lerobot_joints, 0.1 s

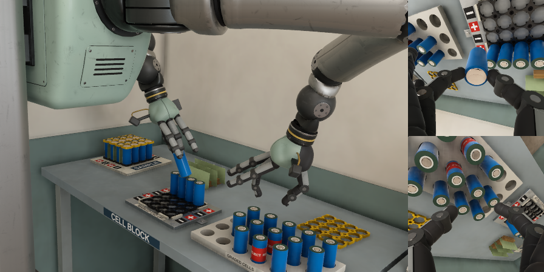R joints 94 69 -116 122 -55 2 10, 405 -253 159, 0 33 -94, -64 72 25, 46, tips 0 -33 145, 23 103 129, 0 31 147, -23 102 129. L joints 81 46 -99 128 -56 -19 50, 419 67 184, 16 -39 -91, 43 85 -29, 25, tips 0 23 144, 23 -79 145, 0 -20 146, -23 -79 145. Torso joints 892. Base. Camera -371 -715 511, 73 64 -25, 67 -74 5
{"right_j1.pos": 93.8, "right_j2.pos": 69.1, "right_j3.pos": -115.7, "right_j4.pos": 122.1, "right_j5.pos": -55.3, "right_j6.pos": 1.6, "right_j7.pos": 9.7, "right_grip.pos": 37, "right_thumb_x.pos": 0.0, "right_thumb_y.pos": -32.7, "right_thumb_z.pos": 145.2, "right_index_x.pos": 23.0, "right_index_y.pos": 102.6, "right_index_z.pos": 129.2, "right_middle_x.pos": 0.0, "right_middle_y.pos": 31.5, "right_middle_z.pos": 146.7, "right_ring_x.pos": -23.0, "right_ring_y.pos": 102.5, "right_ring_z.pos": 129.1, "left_j1.pos": 81.1, "left_j2.pos": 46.2, "left_j3.pos": -98.8, "left_j4.pos": 128.2, "left_j5.pos": -56.2, "left_j6.pos": -18.9, "left_j7.pos": 49.8, "left_grip.pos": 20, "left_thumb_x.pos": 0.0, "left_thumb_y.pos": 22.6, "left_thumb_z.pos": 144.0, "left_index_x.pos": 23.0, "left_index_y.pos": -78.7, "left_index_z.pos": 145.1, "left_middle_x.pos": 0.0, "left_middle_y.pos": -20.2, "left_middle_z.pos": 146.2, "left_ring_x.pos": -23.0, "left_ring_y.pos": -78.6, "left_ring_z.pos": 145.1, "t1.pos": 891.6, "forward.pos": 0.0, "left.pos": 0.0, "turn_left.pos": 0.0}

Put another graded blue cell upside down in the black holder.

{"right_j1.pos": 94.9, "right_j2.pos": 67.2, "right_j3.pos": -116.6, "right_j4.pos": 120.8, "right_j5.pos": -62.9, "right_j6.pos": -2.8, "right_j7.pos": 10.4, "right_grip.pos": 37, "right_thumb_x.pos": 0.0, "right_thumb_y.pos": -33.1, "right_thumb_z.pos": 145.2, "right_index_x.pos": 23.0, "right_index_y.pos": 102.7, "right_index_z.pos": 129.4, "right_middle_x.pos": 0.0, "right_middle_y.pos": 31.9, "right_middle_z.pos": 146.6, "right_ring_x.pos": -23.0, "right_ring_y.pos": 102.7, "right_ring_z.pos": 129.3, "left_j1.pos": 84.1, "left_j2.pos": 35.5, "left_j3.pos": -100.2, "left_j4.pos": 125.5, "left_j5.pos": -66.9, "left_j6.pos": -20.9, "left_j7.pos": 63.5, "left_grip.pos": 8, "left_thumb_x.pos": 0.0, "left_thumb_y.pos": -1.4, "left_thumb_z.pos": 133.1, "left_index_x.pos": 23.0, "left_index_y.pos": -79.0, "left_index_z.pos": 144.9, "left_middle_x.pos": 0.0, "left_middle_y.pos": 17.8, "left_middle_z.pos": 126.2, "left_ring_x.pos": -23.0, "left_ring_y.pos": -79.0, "left_ring_z.pos": 145.0, "t1.pos": 891.9, "forward.pos": 0.1, "left.pos": 0.0, "turn_left.pos": 0.0}
